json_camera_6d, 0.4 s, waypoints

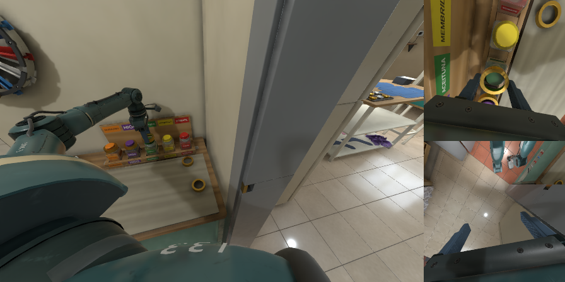R 354 22 131, 0 76 65, -88 -31 37, 110. L -323 -24 711, 1 77 64, 24 62 -74, 58. Base. Head 29 40. Camera 1392, 0 -76 -64
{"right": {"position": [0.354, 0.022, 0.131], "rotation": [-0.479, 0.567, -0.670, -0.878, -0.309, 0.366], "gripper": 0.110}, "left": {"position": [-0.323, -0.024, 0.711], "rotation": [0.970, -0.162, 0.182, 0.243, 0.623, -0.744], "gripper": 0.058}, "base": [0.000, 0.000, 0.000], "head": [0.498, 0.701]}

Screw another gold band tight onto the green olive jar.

{"right": {"position": [0.354, 0.022, 0.131], "rotation": [-0.479, 0.567, -0.670, -0.878, -0.309, 0.366], "gripper": 0.110}, "left": {"position": [-0.322, -0.015, 0.718], "rotation": [0.970, -0.161, 0.182, 0.243, 0.622, -0.744], "gripper": 0.048}, "base": [-0.001, 0.000, 0.000], "head": [0.497, 0.701]}
